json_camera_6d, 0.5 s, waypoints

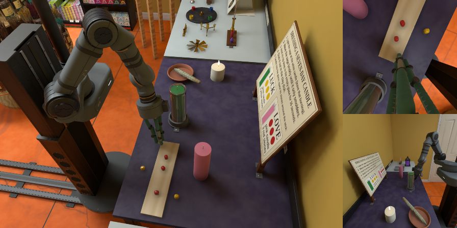R -50 111 1058, 19 84 51, -62 51 -60, 16. Base. Camera 914, -5 -65 -76
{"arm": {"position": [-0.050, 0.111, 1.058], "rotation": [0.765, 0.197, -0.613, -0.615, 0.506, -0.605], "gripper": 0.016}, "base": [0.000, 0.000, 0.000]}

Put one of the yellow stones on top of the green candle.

{"arm": {"position": [-0.024, -0.075, 0.974], "rotation": [0.759, 0.323, -0.565, -0.616, 0.635, -0.465], "gripper": 0.011}, "base": [0.000, 0.000, 0.000]}
